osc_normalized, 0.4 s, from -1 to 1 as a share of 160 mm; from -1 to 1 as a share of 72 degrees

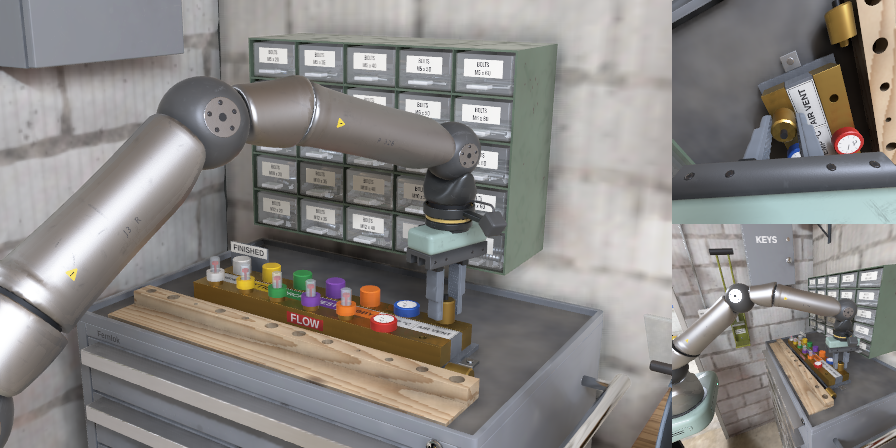R 670 -191 52, 0 0 -100, -94 33 0, 27. Camera -329 -656 493, 81 52 -28, 54 -84 0

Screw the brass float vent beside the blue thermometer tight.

[-0.001, 0.003, 0.001, 0.005, 0.000, 0.018, 0.32]
